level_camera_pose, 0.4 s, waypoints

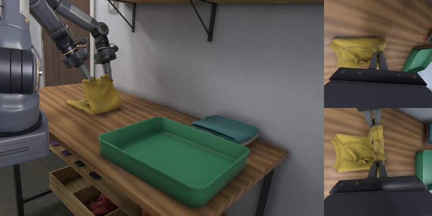R -310 243 1124, 53 84 10, 73 -40 -55, 6. L -238 247 1221, 27 92 -30, 73 -40 -55, 6. Base. Camera 392, 3 30 95, 100 -8 0
R423561531553584510573460445006 L441562555527592470573460445006 B500500500

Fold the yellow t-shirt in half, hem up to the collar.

L441562555527592470574461445006
